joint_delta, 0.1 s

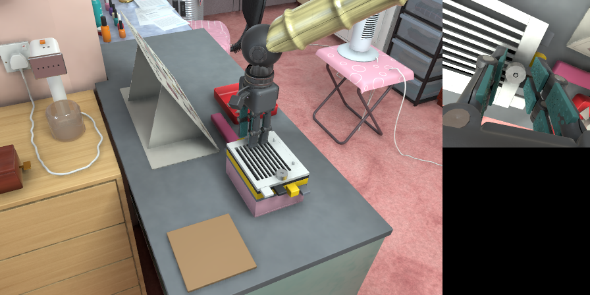R joints 141 17 21 96 -33 -54 134, 782 -188 120, 0 1 -100, 96 -29 0, 34. Torso joints 506. Base. Camera 332 394 705, 52 -55 -65, -71 -70 2

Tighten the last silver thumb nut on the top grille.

R501500499501500500500500 B500500500
